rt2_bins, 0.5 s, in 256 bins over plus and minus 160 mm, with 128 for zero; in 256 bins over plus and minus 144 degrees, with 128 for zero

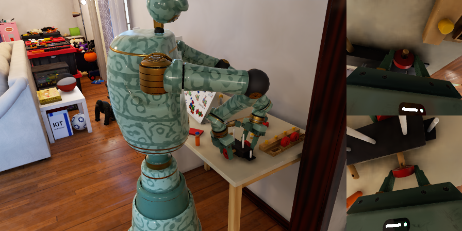R 316 -18 26, 24 14 -96, 50 -87 0, 51. L 424 44 28, -30 -17 -94, 50 -87 -1, 51. Base. Camera 145 -1036 711, -5 90 -43, 100 3 -6

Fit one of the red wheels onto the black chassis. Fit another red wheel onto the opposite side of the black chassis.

0 150 141 128 128 128 128 160 128 128 128 128 128 128 160 128 128 128
